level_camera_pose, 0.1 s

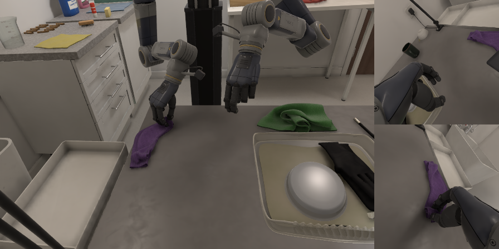R -106 491 681, 0 100 -1, -75 -1 -67, 1, tips 16 40 125, 23 56 125, 8 55 125, -10 40 63, -21 39 57. L 109 375 585, 0 100 0, 45 0 89, 36, tips 15 -22 124, 24 -72 125, 6 -72 126, -10 -41 66, -21 -39 59. Base. Camera 1267, -5 60 80, 100 8 0
R473623420500600499425499433001t500500500i500500500m500500500r500500500l500500500 L527594396500600500545500589036t500500500i500500500m500500500r500500500l500500500 B500500500

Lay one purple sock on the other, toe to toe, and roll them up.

R473622420500600500426500433000t504536480i497484493m497483491r500500498l500500499 Lt500499500m500501500l501500499
